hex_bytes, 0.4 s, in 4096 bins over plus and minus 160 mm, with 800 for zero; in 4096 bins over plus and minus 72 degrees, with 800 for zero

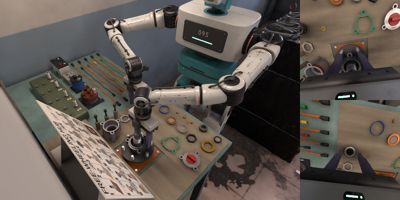R -66 746 760, 1 100 0, 69 0 -72, 65. L -24 736 525, 0 100 0, 69 0 -72, 57. Base. Camera 1602, 1 68 73, 100 -1 0

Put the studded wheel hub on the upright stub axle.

8067FB8BE8008008007E27FE7FF8507FF8207FF646800800800
